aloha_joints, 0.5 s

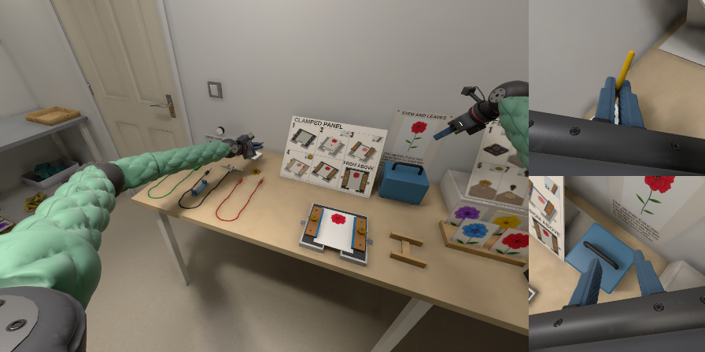R joints 69 25 -38 65 61 -80 149, 1097 -229 308, 47 38 -80, 77 -62 16, 40. L joints 64 54 -76 71 94 -6 115, 1065 496 115, 90 -30 -31, -43 -56 -71, 6. Torso joints 705. Base. Head 25 35. Camera 147 40 660, 73 35 -58, 42 -91 0
[1.125, 0.943, -1.323, 1.241, 1.641, -0.111, 2.014, 0.06, 1.208, 0.437, -0.669, 1.132, 1.072, -1.394, 2.599, 0.37, 0.705, 0.000, 0.000, 0.000, 0.437, 0.612]

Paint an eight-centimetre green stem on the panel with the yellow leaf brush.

[1.088, 0.927, -1.274, 1.220, 1.696, -0.119, 1.929, 0.00, 1.208, 0.437, -0.669, 1.131, 1.072, -1.394, 2.599, 0.37, 0.705, 0.000, 0.000, 0.000, 0.437, 0.612]
